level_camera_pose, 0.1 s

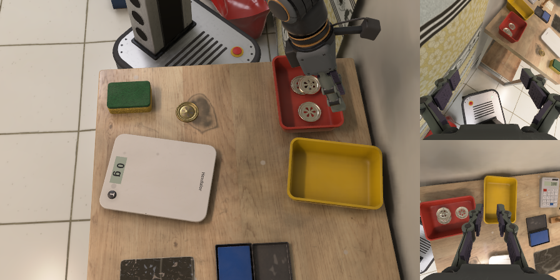R 212 746 444, 43 88 -22, -13 -17 -98, 26. L 178 722 967, 23 66 -71, -78 -31 -54, 106. Camera 959, -1 90 43, 100 1 0
R553686361543588478487483402026 L544680492523566429422469446106

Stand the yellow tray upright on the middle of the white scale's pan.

R553693361 L544687492
